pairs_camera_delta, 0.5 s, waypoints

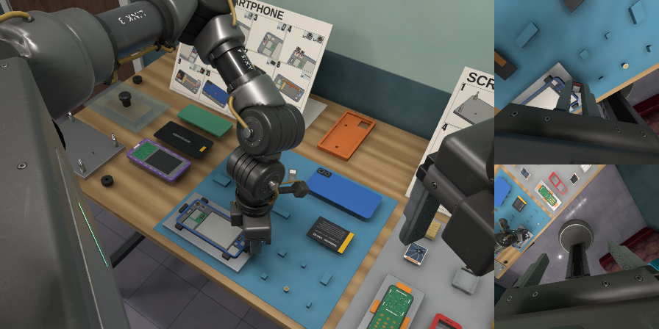R 163 93 330, 1 69 73, 43 65 -62, 110. L 16 152 876, 1 69 73, 6 72 -69, 18. Base. Camera 787, -1 -69 -73

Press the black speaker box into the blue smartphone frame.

R: position x=+0 y=+0 z=+0 | L: position x=-40 y=+3 z=+3 rotation rx=+0.4 ry=+24.8 rz=+26.2 grip=-1 | base forward=+0 left=+0 turn_left=+0.0
